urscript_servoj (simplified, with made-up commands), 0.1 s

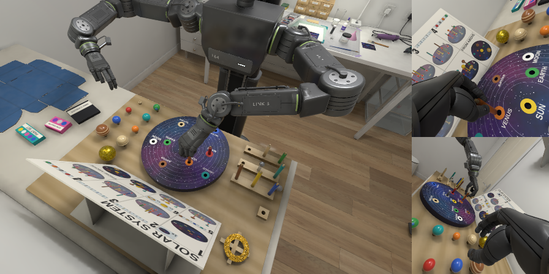R joints 56 89 -57 103 138 -56 -65, 453 -337 1011, 15 29 -95, 43 84 33, 30, tips 13 18 104, 20 60 105, 5 61 105, -8 34 55, -18 33 50. L joints 99 34 -107 109 60 -51 59, 532 37 944, 1 -1 -100, -87 48 -1, 5, tips 13 -30 104, 17 -48 105, 3 -48 104, -8 -33 56, -18 -33 50. Torso joints 698. Base. Camera 847 221 1488, -57 -23 -79, -45 89 6
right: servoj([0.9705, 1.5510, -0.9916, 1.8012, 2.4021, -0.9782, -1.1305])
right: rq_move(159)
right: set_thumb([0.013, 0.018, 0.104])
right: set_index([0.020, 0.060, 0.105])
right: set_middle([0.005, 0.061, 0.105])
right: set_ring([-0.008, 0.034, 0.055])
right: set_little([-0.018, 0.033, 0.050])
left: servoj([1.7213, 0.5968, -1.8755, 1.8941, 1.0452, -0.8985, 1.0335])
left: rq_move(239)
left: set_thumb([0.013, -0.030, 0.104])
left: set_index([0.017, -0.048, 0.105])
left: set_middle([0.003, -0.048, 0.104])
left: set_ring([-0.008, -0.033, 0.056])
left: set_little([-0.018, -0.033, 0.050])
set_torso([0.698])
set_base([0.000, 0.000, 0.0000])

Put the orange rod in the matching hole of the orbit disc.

right: servoj([0.9702, 1.5513, -0.9919, 1.8004, 2.4039, -0.9783, -1.1324])
right: set_thumb([0.013, 0.017, 0.105])
right: set_index([0.021, 0.061, 0.106])
right: set_middle([0.006, 0.061, 0.105])
right: set_ring([-0.008, 0.034, 0.056])
right: set_little([-0.018, 0.032, 0.051])
left: servoj([1.7179, 0.5984, -1.8754, 1.9003, 1.0318, -0.8954, 1.0388])
left: rq_move(255)
left: set_thumb([0.012, -0.036, 0.102])
left: set_index([0.017, -0.045, 0.104])
left: set_middle([0.003, -0.045, 0.102])
set_base([0.000, 0.000, -0.0006])
